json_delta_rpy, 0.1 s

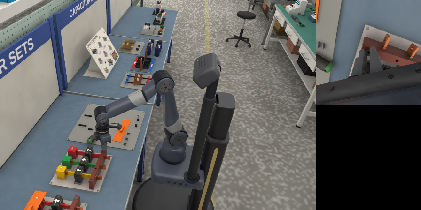R 432 163 882, -1 0 -100, -59 81 0, 10. Base. Camera 87 1188 1945, 6 -81 -58, -99 -13 8

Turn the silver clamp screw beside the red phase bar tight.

{"arm": {"position": {"x": -0.1, "y": -0.1, "z": -0.4}, "rotation": {"roll": 0.0, "pitch": 0.0, "yaw": 0.4}, "grip": 0.22}}
